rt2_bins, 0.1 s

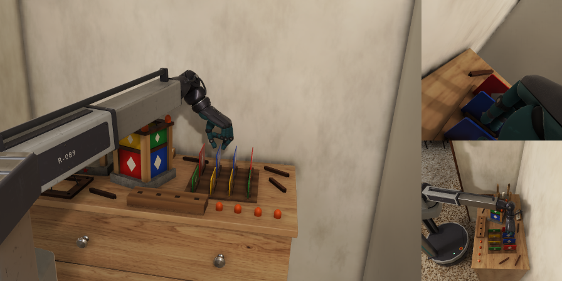R 724 -467 1053, -1 0 -100, -18 -98 0, 15, tips 15 32 122, 24 62 123, 7 62 123, -9 32 78, -18 32 70. Base. Camera -509 -372 1492, 94 -5 -33, -4 -100 3

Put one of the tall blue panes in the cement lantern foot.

0 127 128 124 128 128 128 238 128 129 128 128 128 128 128 126 128 128 128 128 128 128 128 128 128 128
